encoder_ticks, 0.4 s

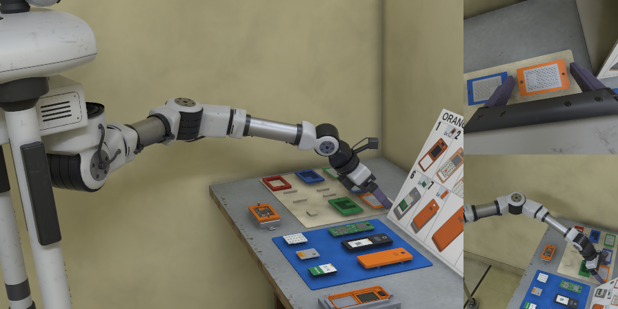R joints -32 90 106 65 99 39 -25, 1009 -36 24, 59 -17 -79, -29 -96 -1, 107. Torso joints 637. Base. Camera -155 -1206 703, 50 81 -32, 83 -55 -7
1687,3073,3259,2790,3171,2494,1767,107,637,0,0,2048

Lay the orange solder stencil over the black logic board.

1687,3073,3259,2791,3171,2494,1766,88,637,0,0,2048
